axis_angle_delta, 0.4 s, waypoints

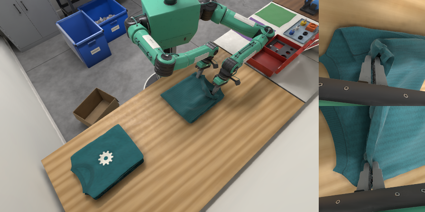R 377 88 866, 15 -35 -92, 35 -85 38, 4. L 540 128 871, 14 -35 -92, 34 -86 38, 5. Base. Camera 1127 -356 1900, -51 10 -86, 30 95 -7

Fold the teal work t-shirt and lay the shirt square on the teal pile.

right position: -0.1 0.4 -1.0; rotation: -0.91 -0.42 -0.02 2.0; gripper: 0.4
left position: 0.2 0.6 -1.0; rotation: -0.90 -0.44 -0.01 2.1; gripper: 0.4
base: 0.0 0.0 0.0
